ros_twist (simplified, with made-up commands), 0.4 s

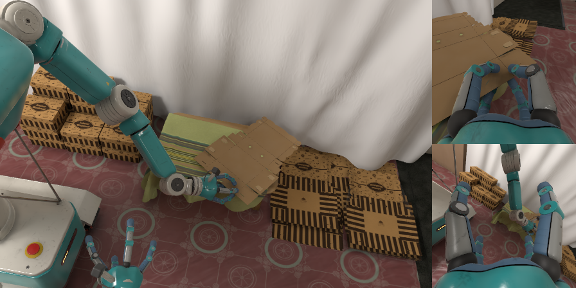R 457 -71 446, -31 94 -15, 90 25 -35, 126, tips 0 -73 123, 72 0 123, 0 72 123, -72 0 123. L 694 275 203, 86 33 -38, 51 -56 66, 22, tips 0 18 123, 18 0 123, 0 -17 123, -18 0 123. Camera 661 -401 1263, -4 63 -78, 99 15 7

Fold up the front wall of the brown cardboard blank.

right_twist: {linear: {x: 0.000, y: 0.000, z: 0.000}, angular: {x: 0.00, y: 0.00, z: 0.00}}
right_gripper: {position: 0.126}
right_thumb: {thumb_x: 0.000, thumb_y: 0.000, thumb_z: 0.000}
right_index: {index_x: 0.000, index_y: 0.000, index_z: 0.000}
right_middle: {middle_x: 0.000, middle_y: 0.000, middle_z: 0.000}
right_ring: {ring_x: 0.000, ring_y: 0.000, ring_z: 0.000}
left_twist: {linear: {x: 0.005, y: 0.008, z: 0.018}, angular: {x: 0.00, y: 0.00, z: 0.00}}
left_gripper: {position: 0.024}
left_thumb: {thumb_x: 0.000, thumb_y: 0.000, thumb_z: 0.000}
left_index: {index_x: 0.000, index_y: 0.000, index_z: 0.000}
left_middle: {middle_x: 0.000, middle_y: -0.002, middle_z: 0.000}
left_ring: {ring_x: 0.000, ring_y: 0.000, ring_z: 0.000}
